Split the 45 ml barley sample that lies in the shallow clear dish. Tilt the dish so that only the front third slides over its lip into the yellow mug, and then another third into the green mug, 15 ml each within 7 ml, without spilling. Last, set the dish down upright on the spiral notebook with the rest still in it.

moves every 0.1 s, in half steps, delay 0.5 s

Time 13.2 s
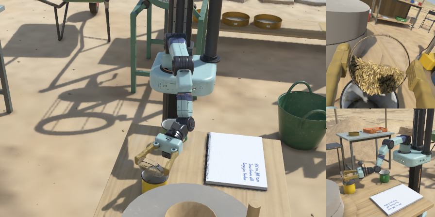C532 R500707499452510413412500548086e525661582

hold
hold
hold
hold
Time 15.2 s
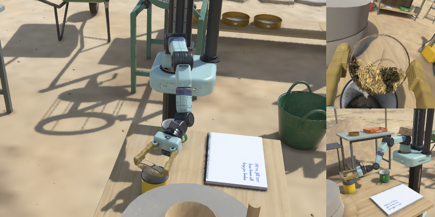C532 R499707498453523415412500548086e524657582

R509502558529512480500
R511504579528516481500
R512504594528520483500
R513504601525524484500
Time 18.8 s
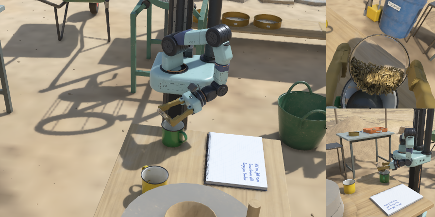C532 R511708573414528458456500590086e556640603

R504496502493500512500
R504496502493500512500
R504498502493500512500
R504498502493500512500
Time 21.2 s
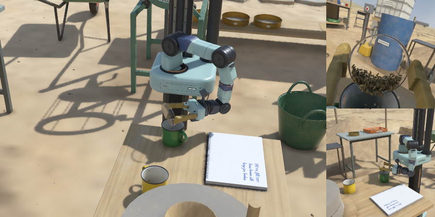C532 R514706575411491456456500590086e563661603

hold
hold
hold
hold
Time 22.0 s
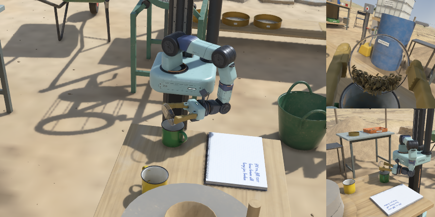C532 R514706575411491456456500590086e563661603

R490502497511500476500
R489502494514500471500
R488502493516500467500
R488502493517500466500
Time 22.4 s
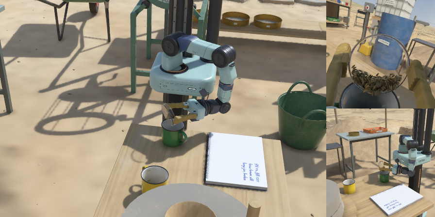C532 R514706575410492456456500590086e563660603

R489502496518500464500
R496504495517500466500
R506504494517500466500
R527504492517498466500
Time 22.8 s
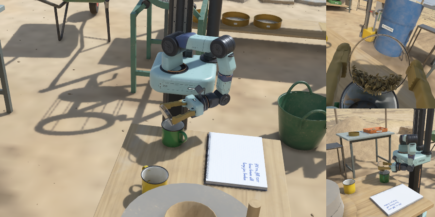C532 R512706574411511456456500590086e561650603

R550504493517498466500
R566506493517498466500
R575508493518496467500
R583512491518496467500
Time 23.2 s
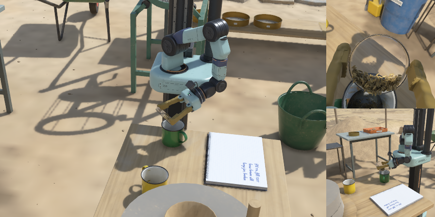C532 R510707573417539459456500590086e553635603

R590518490517496466500
R595528488516496467500
R602536490515496472500
R604542489513496475500
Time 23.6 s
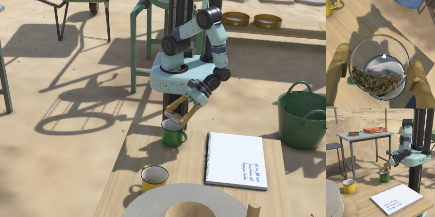C532 R521708571430563465455500589086e547626607

R604544489513496477500
R604544489513496477500
R602544490513496477500
R587548491511496481500
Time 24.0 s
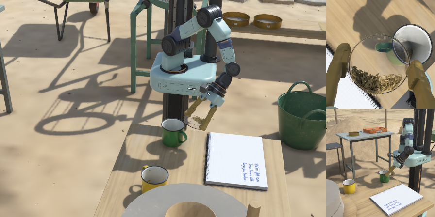C532 R540712569448580472452500588086e547625609

R567554494507496483500
R539552499504498489500
R516544500
R502532501
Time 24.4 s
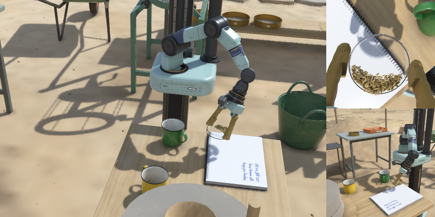C532 R561721567461590478450499587086e554634606

R499520502
R499510502
hold
hold
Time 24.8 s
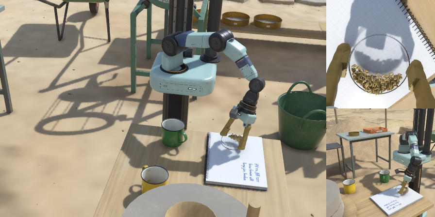C532 R573731566470594482448500585086e559645603

hold
hold
R498502499500500500514
hold
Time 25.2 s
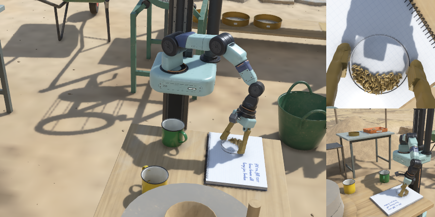C532 R574734566471594482448500585086e560648603

hold
hold
hold
hold
R502494501
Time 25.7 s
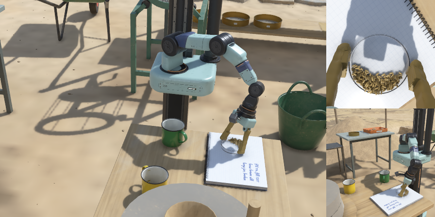C532 R574734566471594482448500585086e560648602

R505482503
R509466509
R514448517
R517434528
R520428538
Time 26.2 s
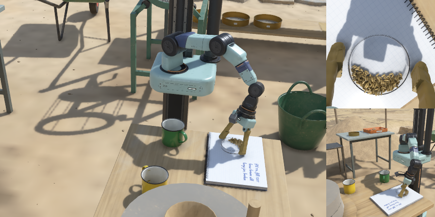C532 R573735566471594482448500585100e560648602

R517434539
R513452530
R506472517
R502488508
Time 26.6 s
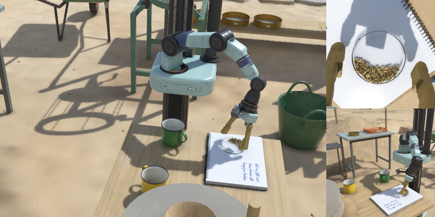C532 R575728567471594482448500585100e560644604

hold
hold
hold
hold
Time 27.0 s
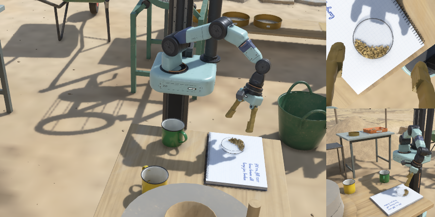C532 R579715574471594481448501585100e559635610

hold
hold
hold
hold
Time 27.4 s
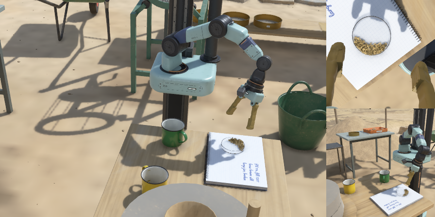C532 R579713575471594482448500585100e559635611

hold
hold
hold
hold
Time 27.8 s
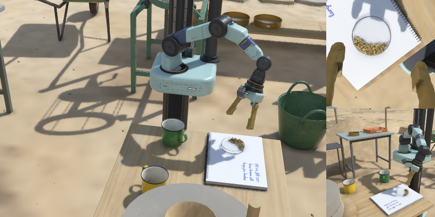C532 R579713575471594482448500585100e559635611

hold
hold
hold
hold
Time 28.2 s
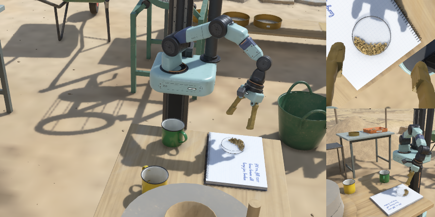C532 R579713575471594482448500585100e559635611

done
